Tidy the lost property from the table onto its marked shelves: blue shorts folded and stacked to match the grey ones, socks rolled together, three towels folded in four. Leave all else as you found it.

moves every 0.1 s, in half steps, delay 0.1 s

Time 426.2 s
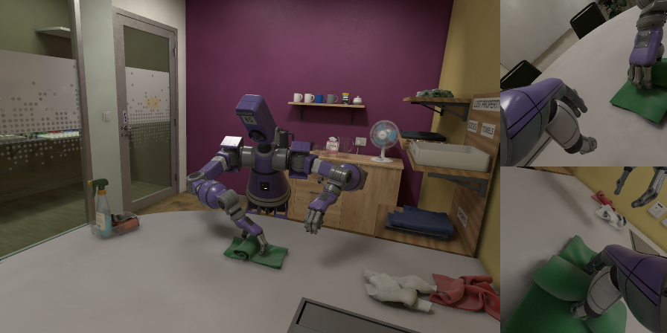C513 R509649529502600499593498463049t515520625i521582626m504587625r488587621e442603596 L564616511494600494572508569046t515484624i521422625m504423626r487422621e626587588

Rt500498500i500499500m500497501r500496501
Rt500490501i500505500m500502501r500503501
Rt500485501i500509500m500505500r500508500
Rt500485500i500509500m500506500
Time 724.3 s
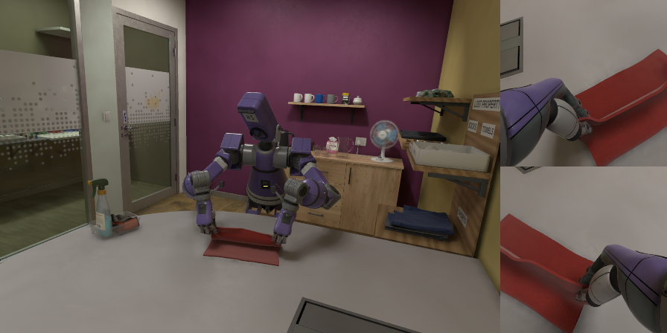C513 R469637538528586543492547412000t514539625i522550626m504548626r487547622e437612607 L531637525489586550524454585000t515461624i522448626m504448628r488453622e592606576

R494522477515502505500 L498522475513500489500
R495514485510502503500 L499514485
hold
R498500501501500502500 L504500499
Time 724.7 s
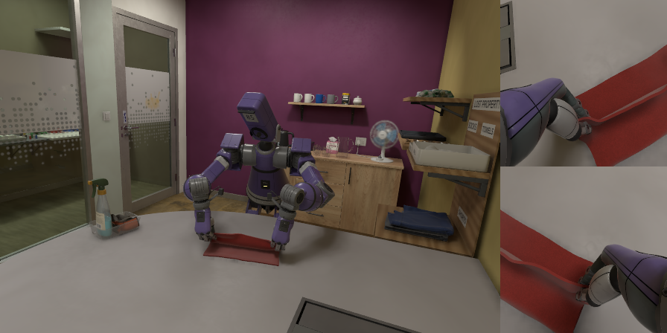C513 R468641535528582551490555417000t514539625i522550626m504548626r487547622e443608601 L530641522494583556521446582000t515461624i522448626m504448628r488453622e583603573

hold
hold
hold
R495506493501500502500 L501506491501500497500
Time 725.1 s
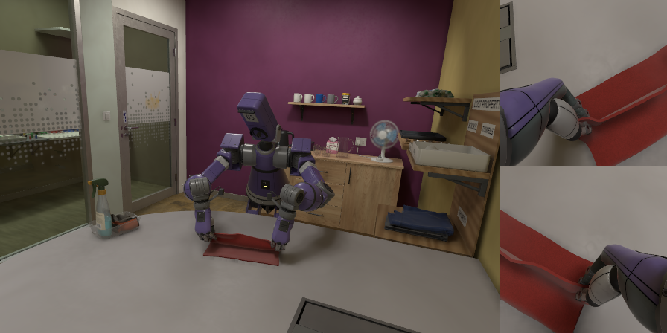C513 R468641535527582551490555417000t514539625i522550626m504548626r487547622e443608601 L530640522494583556521446582000t515461624i522448626m504448628r488453622e583603573

R495512485503500503500 L500514483502500495500
R495514480503500503500 L499516479502500495500
R493514481504502505500 L500514481502500495500
R494514483 L500514481502502495500
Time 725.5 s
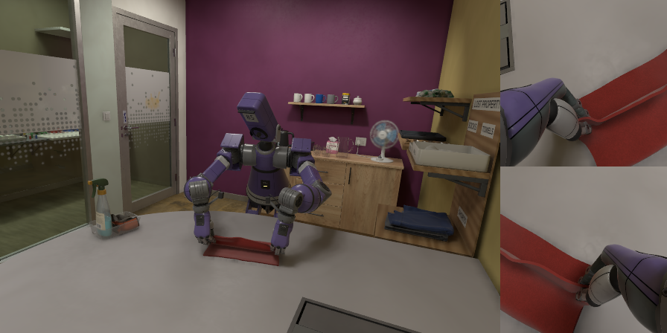C513 R467643532526581552489556418000t514539625i522550626m504548626r487547622e445606599 L529643519496582557520445581000t515461624i522448626m504448628r488453622e580602572

R494516483502500506500 L500516481502502493500
R495512487498500507500 L499512485495502493500
R497508491492500507500 L501510491490502495500
R498508494490502508500 L502508493486504496500
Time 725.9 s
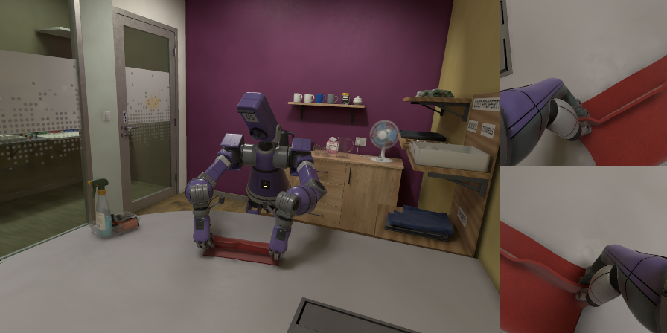C513 R467646528523582552486556418000t514539624i522550626m504548626r487547622e449604596 L528646516500583556519445581000t515461624i522448626m504448628r488453622e574600571

R496508495488502508500 L502508493486504496500t506461478
R494506496484502510500t504532484i497482491m501492494r500502500 L502506495482502498500t504469485i497520490m501512492r500497500
R496504499480502509500t502516494i498493496m500498497r500503500 L503502497478500499500t502485495i499508496m501504495r500495500
R498502501477500508500t501500499i499507500m500507499r500508500 L504502501477500502500t501500500i499497499m501496498r500492500
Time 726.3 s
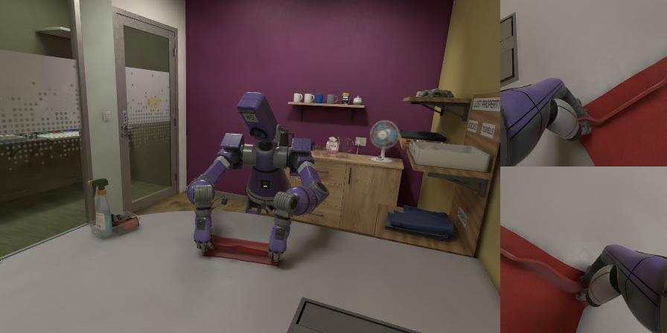C513 R466648527518588543482546413000t515539624i522551626m504549626r487548622e447607599 L528648514502589546520455587000t515461624i522447626m502447627r488452622e577602572

R498502501479500507500t500501500i499501499m500503499r500504500 L503502501477500502500i498499499m502499498e543516513
R498502501479502507500t501496500i499504499m501507499r500507500 L503502501477498502500t500504500i498497499m501496499r500493500
R498502501477502508500 L501502502475500502500t499503500r500496500
R499502503477502508500t499495500i500504499m501506500r500505500 L500502500475500502500t499504500i500497499m500496500r500496500
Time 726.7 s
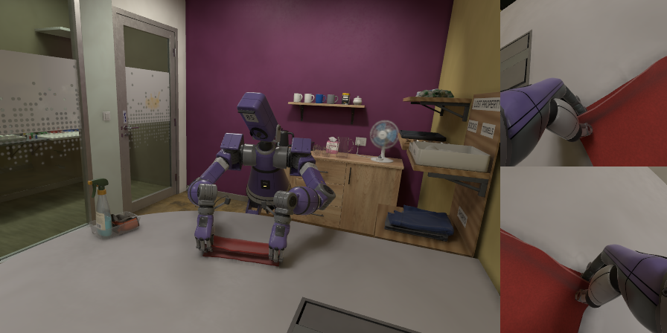C513 R466648526513595528479530407003t516538624i521556625m504556625r487555622e442613604 L528648514501596530520471593004t516463624i521443625m504444625r488444622e585606574

R501502502479500507500i500503500m500503500r500503500 L500502500477500502500i500497500r500497500
R502502499481500507500t500497500i500503500m500502500r500504500 L500502500481500500500t500503500i500497500m500497500r500497500
R501500497487502505500t500497500i500503501m500502500r500504500 L499502498485500501500t500503500i500497500r500497500
R499502496489502504500t500497500i500503500m500503500r500504500 L499502496487498500500t500504500i500497500m500497500r500496500
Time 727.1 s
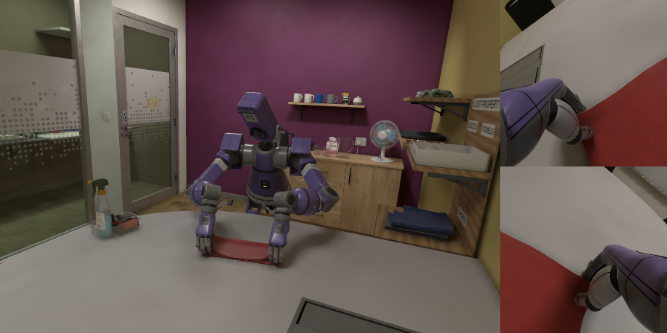C513 R466649526508599513477515404012t515533624i521560625m504561625r487560622e438617609 L528649513500599514521486597012t515467624i520440625m504440625r488440622e591610577

R499500496487502507500t500497500i500503500 L499500496487498500500t500502500
R499500498487502507500t500496500i500504500m500504500r500504500 L499500496487498500500t500504500i500496500m500496500r500496500
R501502497489502504500i500503500 L499502498487500500500t500502500
R499502496489502504500t500496500i500504500m500504500r500504500 L499502498487500500500t500505500i500495500m500495500r500496500
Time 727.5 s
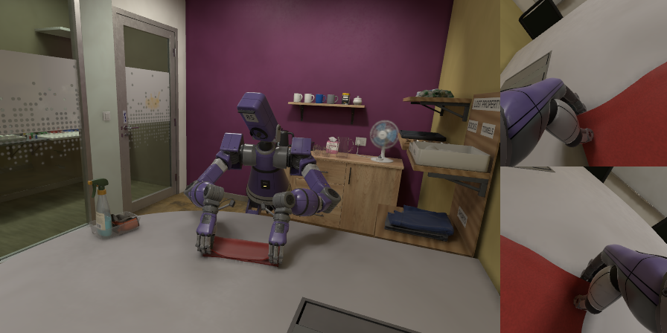C513 R465649525504600504475505403020t515529624i521565625m504564625r487565622e437619612 L528649512500600505520495598019t515471624i521436625m504436625r488435622e593611578

R499500496489502506500 L499500496487498500500t500503500i500498500m500497500r500498500
R499500496491502505500t500494500i500505500m500505500r500505500 L501500496490498501500t500507500i500495500m500495500r500495500
R499500496494502502500t500496500i500502500m500502500r500503500 L501500496494500500500t500504500i500498500m500498500r500497500
R498500494494502502500t500492500i500505500m500505500r500505500 L498500494496500501500t500508499i500494500m500495500r500494500
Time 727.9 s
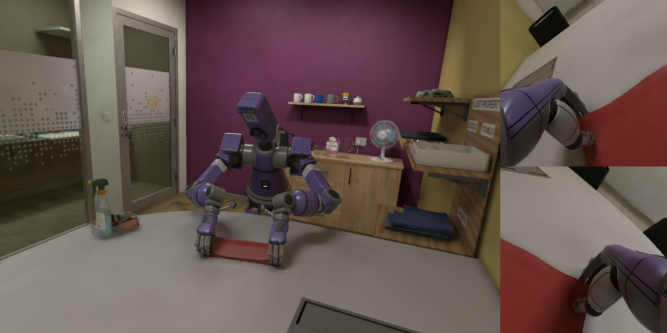C513 R465649524500600497474497404030t515524624i521569625m504569625r487570622e437621613 L528649511499600497519503598030t515476624i521431625m504431625r488431622e595613579

R498500494496502501500t500495500i500502500m500503500r500502500e496496499 L498500494496500501500t500505499i500497500m500497500r500497500
R498500494496502501500t500491499i500506500m500506500r500506500 L498500494494500502500t500509499i500494500m500494500r500494500
R498498494496502501500t501494500i500503500m500503500r500503500 L500498494494500500500t500506500i500497500m500496500r500497500
R498500494494502502500t501491499i500506500m500506500r500506500 L498498494t500509500i500494500m500494500r500494500
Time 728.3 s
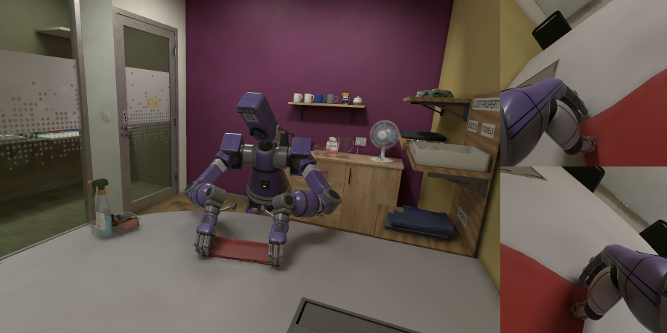C513 R464649522499600494472494404042t515517624i521574625m504574625r487575622e436620613 L528649509498600493519507598042t515483623i521426625m504426625r488425622e595614580

R498500494t500494500m500503500 L499498496496500501500t500506501i500497500r500497500
R499500496497502503500t500492500i500506500m500506500r501506500 L498498494494500502500t500508500i500494500m500494500r500494500
R500498494495502504500 L500498494494500500500t500505500i500497500m500497500r500497500
R500498494494500502500t500493500i500506500m500506500r500505500 L500500494496500499500t500506500i500494500m500495500r500494500
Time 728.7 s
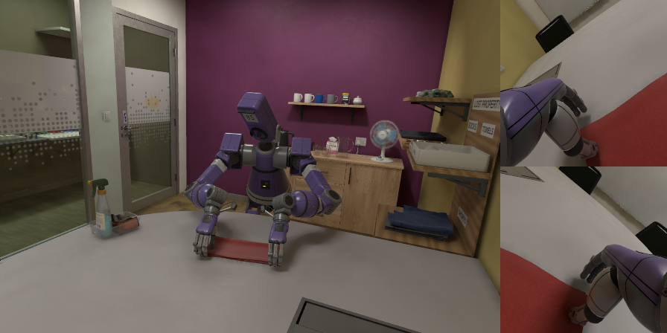C513 R464648521497600491471491405056t515509624i521580625m504580625r488581622e436621613 L527648508498599490519510598057t515492624i521420625m504420625r488420622e595614580

R499500496496500501500i500504500r500504500 L499500496496500501500r500496500
Rt500497500
Rt500499500 Lt500501500
Rt500501500 Lt500499500
Rt500502500 Lt500498500
Rt500503500 Lt500497501
R499500498t500503501 Lt501497501
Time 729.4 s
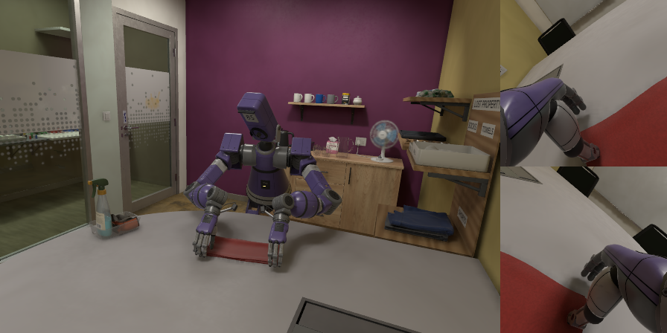C513 R464648520496599489471489405064t515505624i521584625m504585625r488585622e436621613 L527648507498599488519512597064t515495624i521416625m504416625r487415622e595614580

R499494498t500503501 L499494498t501497501
R501482497t500503501 L501484497t500497500
R501474497 L501474497t500497500
R501470497 L502470499e506482494
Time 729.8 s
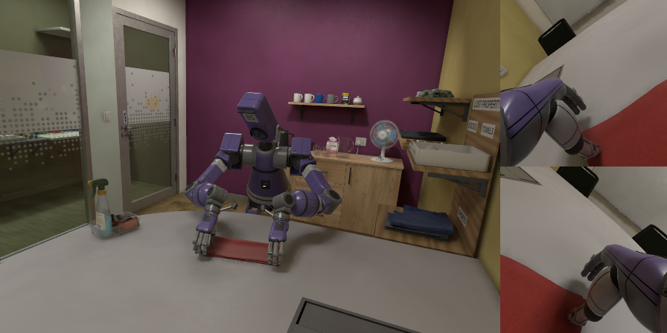C513 R464646520496599489471489405061t515509625i521584625m504585625r488585622e437620613 L527646507497599488519512597061t515491625i521416625m504416625r487415622e595614580

R500470500 L502470499t500500499
R500470500 L502472499
R505474502500494500500t500500499 L509470501500504500500t499500500i500501500r500501500
R515480505501482502500 L521470505500512500500
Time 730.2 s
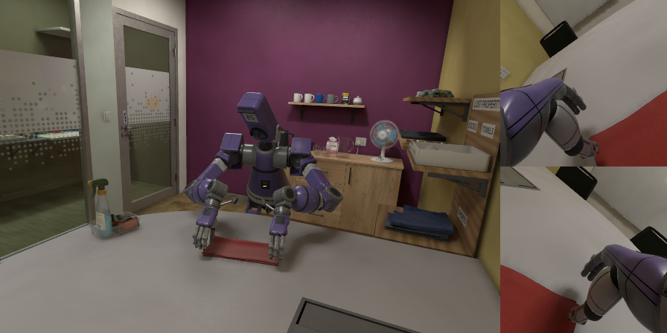C513 R464639520496599489472488405060t515509625i521584625m504585625r488585622e436618611 L528639507497599488519513597060t515491624i521416625m504416625r487415622e595610578

R520486510501472504500i500499500m500499500r500499500 L529472509502516499500t500499500i500502500m500501500r500502500
R521486512503468503500 L533472510502516499500r500501500
R521486512503468503500 L531472510502516499500t500498500i500502500r500501500
R521486512503468501500 L531472510502518499500t500493500i500504500m500502500r500501500
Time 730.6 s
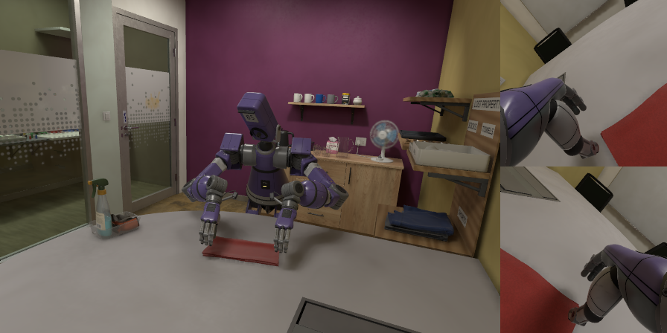C513 R468636522496599490492489401059t515509624i521584625m504584625r488584622e434616611 L534633509497599489530512595058t515490624i521417625m504416625r488417622e602607580

R522488514503470501500 L531474510502518499500t500498500i500501500m500501500r500502500
R521486512503468503500 L533472510502516499500t500493500i500504500m500502500
R521486512503468503500 L534472511502516499500t500499500i500501500m500501500r500502500
R521486512505468502500 L534472511502516499500t500501500i501500500m500502500
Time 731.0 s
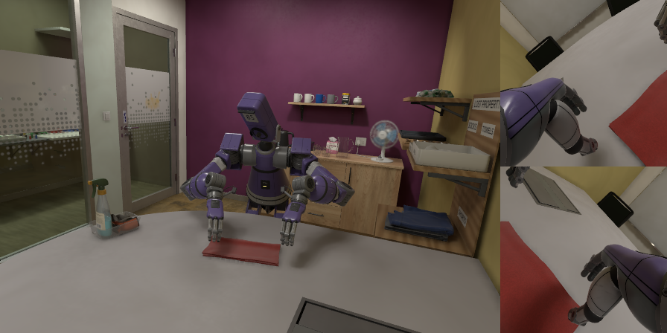C513 R473633525496600491516491402059t515509624i521584625m504584625r488584622e433615612 L541627511496599490542511590050t515484624i521421625m504418625r488418622e609604582

R523492511503470501500t500501500e494486496 L527476510502514499500i500499500
R522500509503470501500 L518480509502512499500
R522506507501472502500 L514484510500510500500m500501500
R521510505500472500500 L514486510499510503500
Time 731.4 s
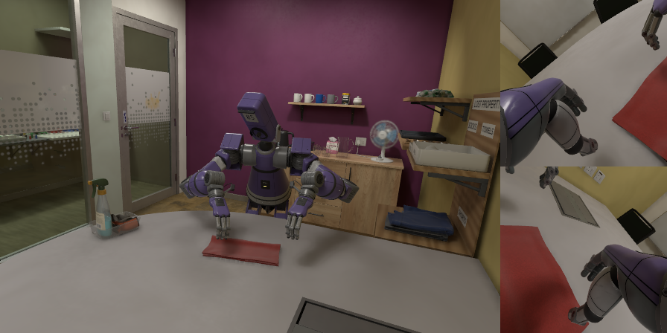C513 R478632527497600492538494408058t515510624i521584625m504584625r488584622e431612611 L546622513496600492551510586051t515486624i521420625m504420625r488419622e615601584

R523510505500470500500 L514488510499510503500r500501500
R522510507501470502500 L513488508500510500500
R522508507501472502500r500499500 L513486508500508500500t500499500
R522510507501472502500 L516486509498508501500
